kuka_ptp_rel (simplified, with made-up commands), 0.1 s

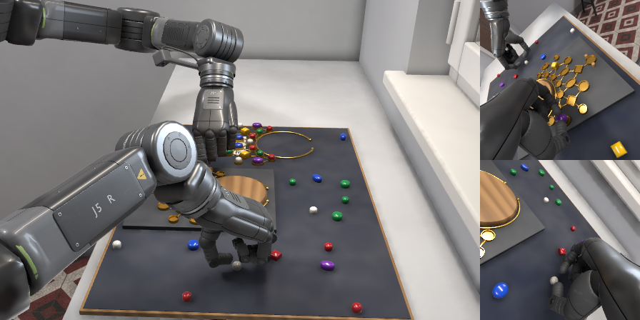R joints 81 47 -78 111 52 -66 47, 535 -142 19, 0 0 -100, 94 35 0, 6, tips 18 32 106, 18 63 108, 7 43 74, -10 40 66, -22 39 59. L joints 75 46 -66 102 98 -70 -40, 466 116 30, 0 0 -100, 0 100 0, 2, tips 17 -35 106, 18 -58 108, 6 -45 63, -10 -43 55, -22 -42 51. Torso joints 184. Base. Camera 556 -702 491, -3 88 -48, 100 4 1

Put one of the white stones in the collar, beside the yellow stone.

R: PTP_REL {A1 -0.73, A2 -0.12, A3 -0.20, A4 -0.04, A5 -1.20, A6 0.41, A7 0.62}
L: PTP_REL {A1 -0.08, A2 -0.28, A3 -0.09, A4 -0.34, A5 -0.23, A6 0.16, A7 0.08}
L: GRIP(0.0)
